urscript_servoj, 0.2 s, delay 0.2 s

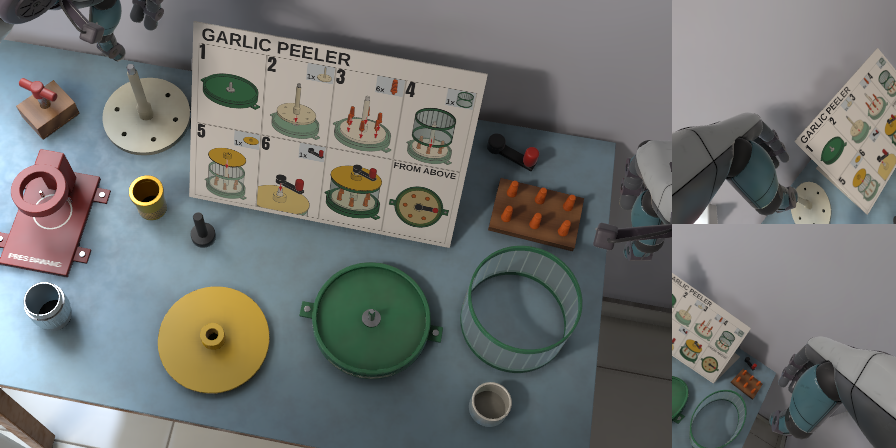R joints 0 146 -28 121 52 3 85, 541 -520 408, 0 0 -100, 100 0 0, 40, tips 22 26 153, 30 86 155, 6 86 155. L joints 67 37 -46 101 50 -79 22, 763 133 320, 0 0 -100, -92 40 0, 41, tips 21 -26 153, 30 -87 155, 6 -88 154. Torso joints 543. Camera 33 -260 1387, 42 7 -91, 16 -99 0
servoj([0.0047, 2.5439, -0.4932, 2.1053, 0.8990, 0.0516, 1.4897]) # right
rq_move(170) # right
set_thumb([0.022, 0.026, 0.153]) # right
set_index([0.030, 0.086, 0.155]) # right
set_middle([0.006, 0.086, 0.155]) # right
servoj([1.1655, 0.6455, -0.7998, 1.7603, 0.8654, -1.3814, 0.3893]) # left
rq_move(166) # left
set_thumb([0.021, -0.026, 0.153]) # left
set_index([0.030, -0.087, 0.155]) # left
set_middle([0.006, -0.088, 0.154]) # left
set_torso([0.543])

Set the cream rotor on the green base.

servoj([-0.0012, 2.5422, -0.4911, 2.1033, 0.8989, 0.0506, 1.4896]) # right
rq_move(230) # right
set_thumb([0.023, 0.048, 0.150]) # right
set_index([0.030, 0.069, 0.152]) # right
set_middle([0.006, 0.075, 0.153]) # right
servoj([1.1373, 0.6670, -0.8136, 1.6405, 1.0128, -1.2346, 0.0852]) # left
rq_move(200) # left
set_thumb([0.021, -0.031, 0.153]) # left
set_index([0.031, -0.084, 0.155]) # left
set_middle([0.006, -0.085, 0.155]) # left
set_torso([0.544])
